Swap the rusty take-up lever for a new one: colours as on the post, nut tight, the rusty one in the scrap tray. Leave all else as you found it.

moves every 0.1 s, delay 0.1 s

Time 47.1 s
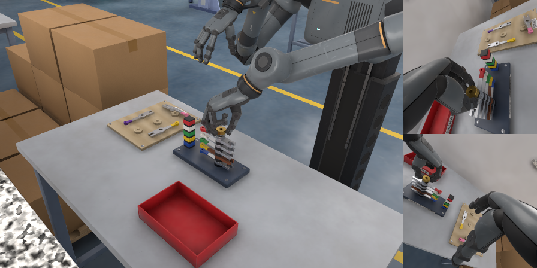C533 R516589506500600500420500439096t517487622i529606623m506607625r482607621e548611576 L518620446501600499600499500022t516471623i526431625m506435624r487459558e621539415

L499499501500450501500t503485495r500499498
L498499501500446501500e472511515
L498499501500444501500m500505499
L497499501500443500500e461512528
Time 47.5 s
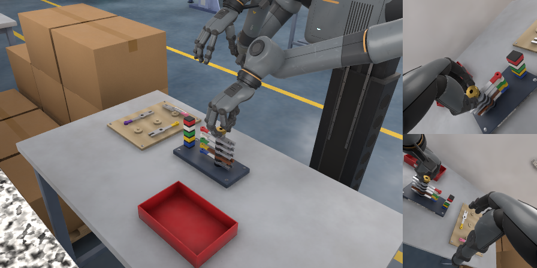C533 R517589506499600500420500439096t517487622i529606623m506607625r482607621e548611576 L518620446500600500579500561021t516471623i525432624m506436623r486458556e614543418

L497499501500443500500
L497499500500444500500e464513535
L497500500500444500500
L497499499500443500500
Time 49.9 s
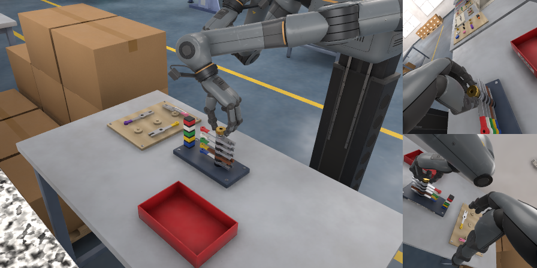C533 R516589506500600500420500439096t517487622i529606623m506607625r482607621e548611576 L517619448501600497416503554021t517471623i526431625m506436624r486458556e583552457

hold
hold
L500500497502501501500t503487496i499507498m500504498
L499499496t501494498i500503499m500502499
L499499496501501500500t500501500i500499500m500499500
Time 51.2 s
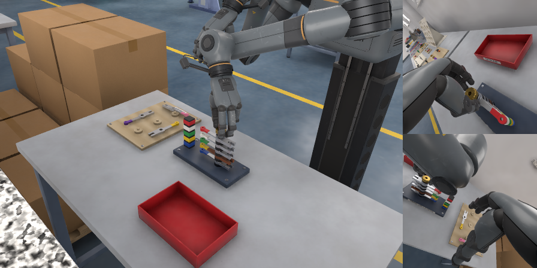C533 R516589506500600500420500439096t517487622i529606623m506607625r482607621e549610577 L517619447500600499480501598035t517478623i526426625m506428625r487459560e592542439

L501500500501556499500m500501500
L501500500501556499500e535486470
L501500500500556500500
L501500499500556500500e535491477
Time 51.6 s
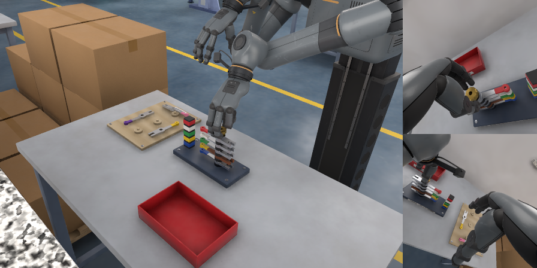C533 R516589506500600500420500439096t517487622i529606623m506607625r482607621e549611576 L517619447501600499559500580035t517479623i526428625m506428625r487460566e606535425

L501500499501554500500
L500499499501549500500r500500501e518488492
L499500499501542500500
L498499500501537500500
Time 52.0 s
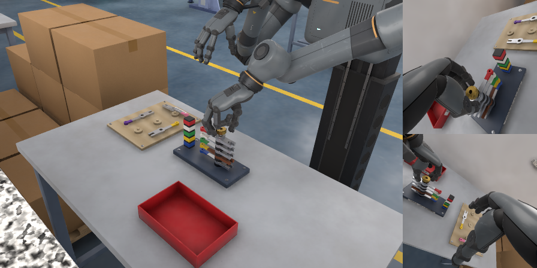C533 R517589506500600500420500439096t517487622i529606623m506607625r482607621e548611576 L518620447501600499599499513035t517479623i526428625m506428625r487460566e617531418

L497498499501529500500
L497497498500521501500e488483513
L498499499499517501500
L501501499499517500500
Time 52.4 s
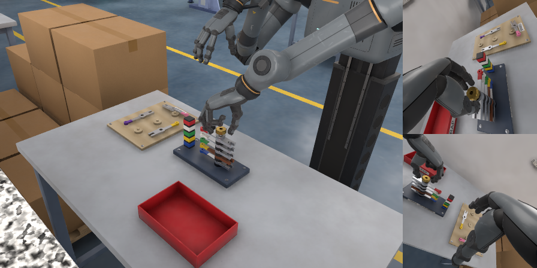C533 R516589506500600500420500439096t517487622i529606623m506607625r482607621e548610576 L517619446500600499595499469035t517479623i526428625m506428625r487460567e614521423

L501501498500518499500e511538483
L501501498500519499500e508541486
L500501499499526499500e504547492
Re499501499 L500500500499535500500e495552500
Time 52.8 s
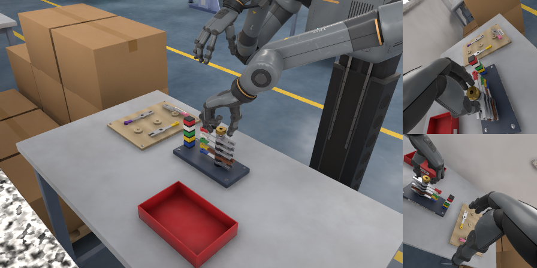C533 R517589506499600500420500439096t517487622i529606623m506607625r482607621e549610577 L517620446501600500583499445035t517479623i526428625m506428625r487460567e617535417

L500501500500539500500
L500500499500535500500
L500500501500529499500
L500499501500516499500
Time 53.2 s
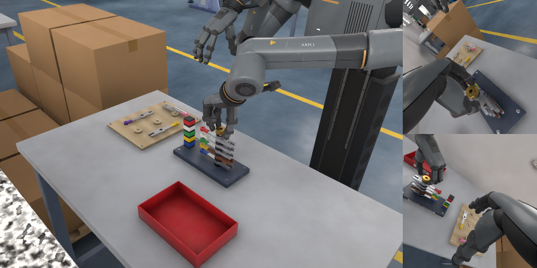C533 R516589506500600500420500439096t517487622i529606623m506607625r482607621e548611576 L517620446500600500545500411035t517479623i526428625m506428625r487460567e612551420

L500499501499505500500
hold
hold
L500500499500500500500
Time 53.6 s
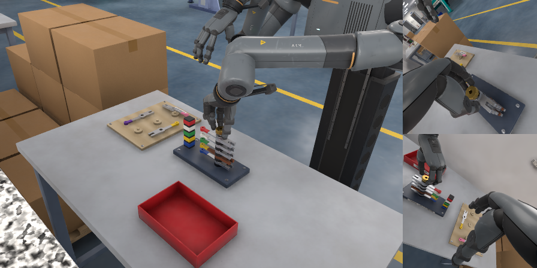C533 R517589506500600500420500439096t517487622i529606623m506607625r482607621e548611576 L517619446500600499531499405035t517479623i526428625m506428625r487460567e608553423

Lm500501500
Lt500495500i500505500m500505500
L499500500500499500500
L499500500500498500500i500501500m500505500
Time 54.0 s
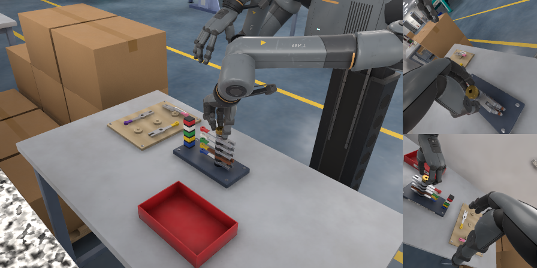C533 R516589506500600500420500439096t517487622i529606623m506607625r482607621e548611576 L517619446500600499531499405032t517478623i526429625m506429625r487460567e608553423

L500500499500498500500t500496500i500499500m500505500
L500500499500498500500t500496500m500505500
Lm500500499
L501500499500492500500t500501500i500501500m500502499
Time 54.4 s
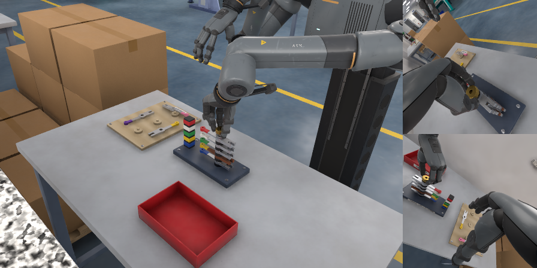C533 R516589506500600500420500439096t517487622i529606623m506607625r482607621e548611576 L517619446500600500534499406024t517472624i526429625m506434625r487460567e608553422

L501500500500481501500t500494498i500505499m500505498r500500499
L501500500500471501500t501488497i499508499m500508498r500500497e523487484
L501499500501464501500i499507498
L501499500501461501500t502487496i499507498m500507497r500500497e517467490
